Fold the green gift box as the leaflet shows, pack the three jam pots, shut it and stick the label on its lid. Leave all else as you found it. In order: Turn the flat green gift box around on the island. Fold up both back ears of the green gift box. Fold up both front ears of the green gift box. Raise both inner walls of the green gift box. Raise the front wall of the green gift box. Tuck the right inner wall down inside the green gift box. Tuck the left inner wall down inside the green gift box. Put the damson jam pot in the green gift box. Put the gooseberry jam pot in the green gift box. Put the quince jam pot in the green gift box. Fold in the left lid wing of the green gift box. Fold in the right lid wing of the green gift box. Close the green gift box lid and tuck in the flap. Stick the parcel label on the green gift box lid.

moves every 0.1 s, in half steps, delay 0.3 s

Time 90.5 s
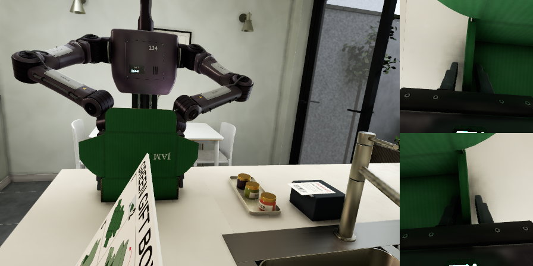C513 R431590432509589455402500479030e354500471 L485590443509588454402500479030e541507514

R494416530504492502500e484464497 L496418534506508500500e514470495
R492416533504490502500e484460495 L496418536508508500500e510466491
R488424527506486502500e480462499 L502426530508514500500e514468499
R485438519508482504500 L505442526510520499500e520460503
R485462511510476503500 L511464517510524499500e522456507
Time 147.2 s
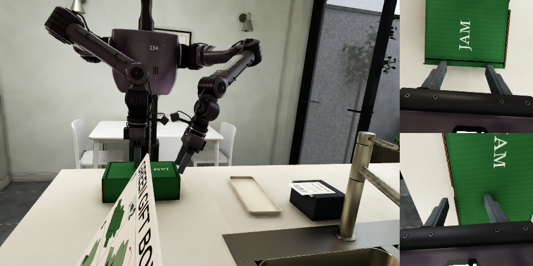C513 R451574452499600504521504402063e389466464 L486574448463592492480501598069e546472510

R483438483502500500460 L542444504498492494461e522464531
R470442460498500500460 L562440492485482487500e528464542
R455466445496498500500 L574464490475474477500e531480546
R450480435496500498460 L577486484470468474500e528498542
R448484429496500498460 L579496477468466472500e524518535
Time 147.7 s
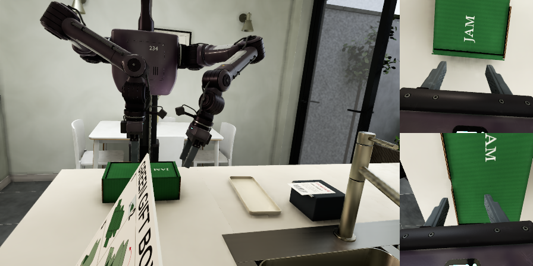C513 R449567449499600504521505402063e386462464 L492568447466593488476504597069e549469514

R446486427496500498470 L579500475468466470500
R452488433496500498500 L579500477468466470500
R470492460 L577498480466468470500
R489496489498500500500 L577496482466468472500e508528508
Re510496501 L581494483466466472500e506530504
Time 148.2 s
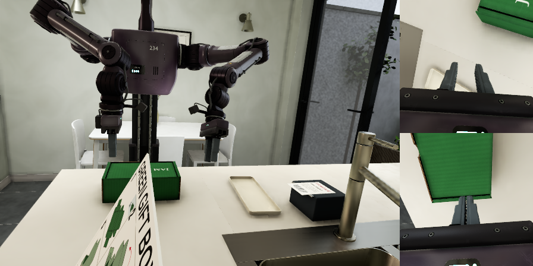C513 R435561430500600501521501402000e378458465 L515565442499590456454539580030e556469526

L581494483466466472500e498524492
R498498504 L579492483468466470500e491520477
L577492484468466470500e486522471
L575492486468468470500e484522467
L577492488466468472500e480524465
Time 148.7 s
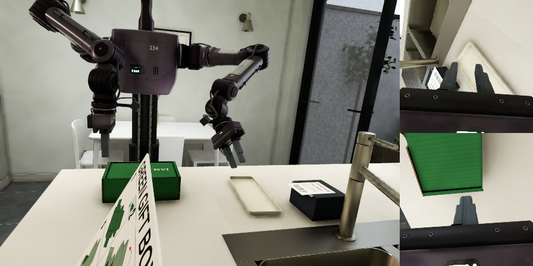C513 R433561427500600500521500402000e377457465 L537564437537568437449572547030e558474529

L576494490468468472500e476532459
L572498490470468474500
L563510488475474479500
L553528487483482485500
L539538484491492490500
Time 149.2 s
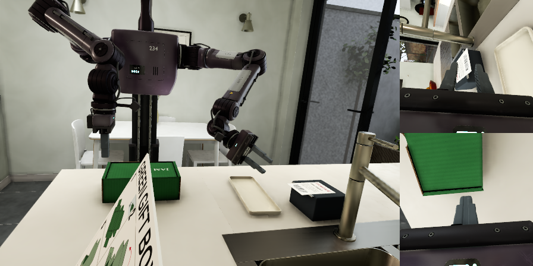C513 R433561427500600500521500402000e377457465 L556563433569537437461591511030e554481521

L525544487
L510526493
L500508502500500500500
L498498502
hold
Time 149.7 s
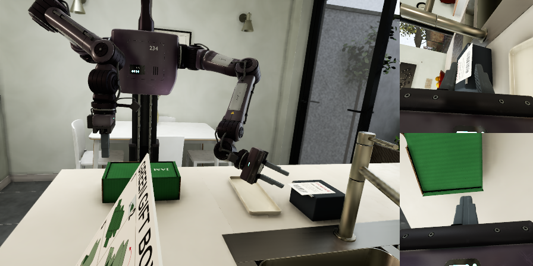C513 R433561427500600500521500402000e377457465 L570572428581520444472596493030e547490512

hold
hold
R496500500 L496498502
R496500500 L494498502
hold
hold
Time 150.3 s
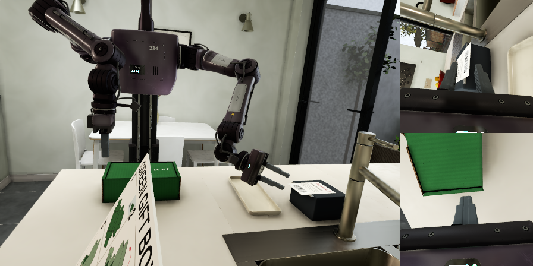C513 R433561427500600500521500402000e377457465 L571572428581520444472596493030e546491512

hold
L512500493
L525502483
R498500502 L531504478
L527504480500500500470
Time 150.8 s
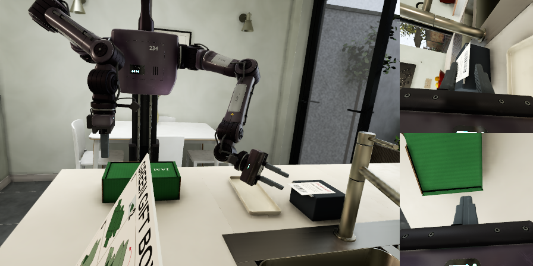C513 R433561427500600500521500402000e377457465 L570572428581520444472596493030e546491512

L515500489
hold
hold
hold
hold
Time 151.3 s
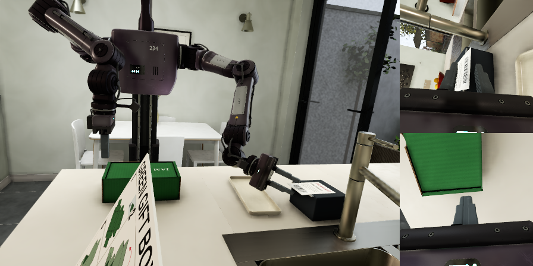C513 R433561426500600500521500402000e377457465 L577574423581520444472596493029e544493510

L496500502
L496478502
L496452502
L494432504498502500500
L488430507500508500500e517448513
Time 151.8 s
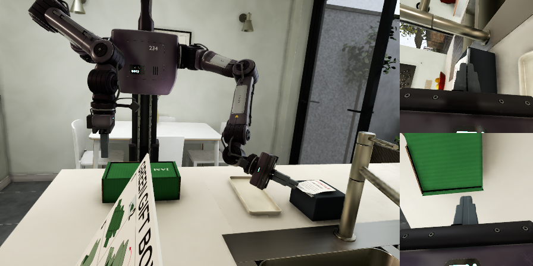C513 R433561427500600500521500402000e377457465 L577572423581520444472596494000e544492510

L482448507500516500500
L476468507498520498500
L475480509500522498500e511468517
L473486510500524500500e530496538
L475490513500524500500e535524552
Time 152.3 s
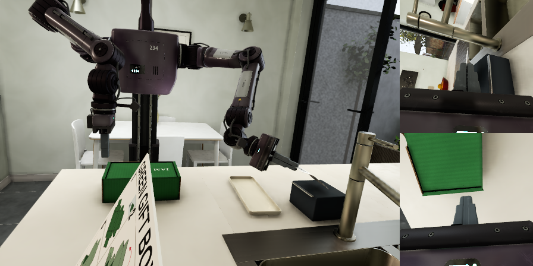C513 R433561427500600500521500402000e377457465 L575558424576520438471596495000e550479514

L475492515498524498500e526532543
L475492513498524498500e518524531
L467496514498530498500e516522529
L455496517498538496500e516522535
L449498523498544496500e518520541
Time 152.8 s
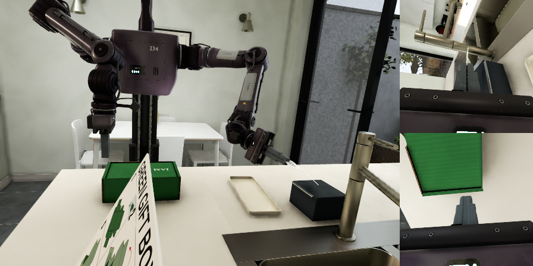C513 R433561427500600500521500402000e377457465 L568555427560519423471596502000e556478524

L447498525498546498500e519518549
L445500527498546498500e517516551
L445498527498546498500e513510547
L441498525498544498500e511512547
L437500526500544498500e509508544
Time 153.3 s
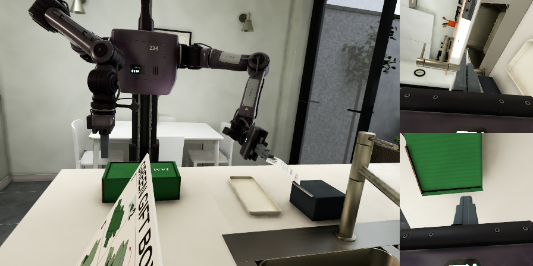C513 R433561427500600500521500402000e377457465 L556555431528518406475596511000e561482536

L431504526500544498500e506508538
L428498528498544500500e504506530
L420500531500542500500e501510522
L410500531500542498500e501510518
L397500528500538498500e498516506
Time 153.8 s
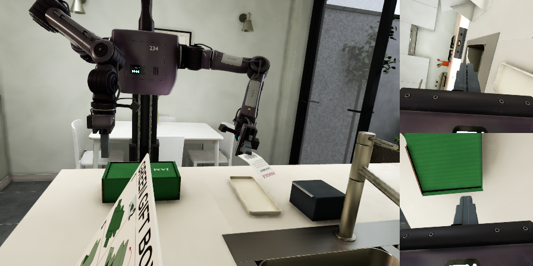C513 R433561427500600500521500402000e377457465 L539555438488516402483597518000e564485550

L391500524500530498500e496518492
L385500521500522500500e495520484
L387498517500516500500
L389498512500510500500
L388498510500508500500
